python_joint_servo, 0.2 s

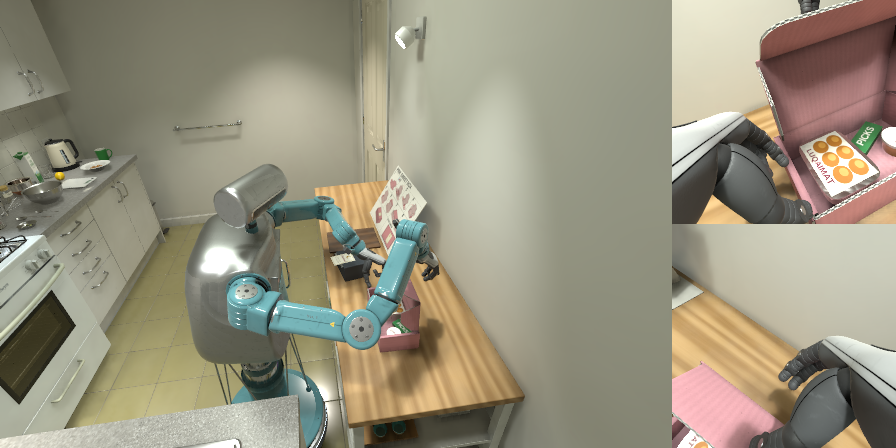R joints 89 24 -47 83 67 -102 51, 573 -113 216, -30 26 -92, 95 6 -30, 66, tips 15 6 124, 21 87 126, 4 87 125. L joints 81 35 -79 122 42 -70 95, 485 12 83, -2 -45 -89, -100 5 0, 28, tips 15 -17 124, 15 -76 125, 6 -43 74. Torso joints 260. Base. Camera 268 -893 911, 7 85 -52, 99 -13 -6
right.servo_j([1.553, 0.414, -0.825, 1.448, 1.165, -1.786, 0.895])
right.gripper.move(0.066)
right.move_thumb(0.015, 0.006, 0.124)
right.move_index(0.021, 0.087, 0.126)
right.move_middle(0.004, 0.087, 0.125)
left.servo_j([1.414, 0.609, -1.383, 2.121, 0.727, -1.221, 1.653])
left.gripper.move(0.028)
left.move_thumb(0.015, -0.017, 0.124)
left.move_index(0.015, -0.076, 0.125)
left.move_middle(0.006, -0.043, 0.074)
torso.move(0.260)
base.move(0.000, 0.000, 0.000)

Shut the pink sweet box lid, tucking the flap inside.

right.servo_j([1.527, 0.482, -0.866, 1.587, 1.235, -1.782, 0.985])
right.move_middle(0.004, 0.088, 0.125)
left.servo_j([1.404, 0.601, -1.395, 2.102, 0.739, -1.222, 1.648])
left.gripper.move(0.031)
left.move_thumb(0.015, -0.016, 0.124)
left.move_index(0.013, -0.080, 0.126)
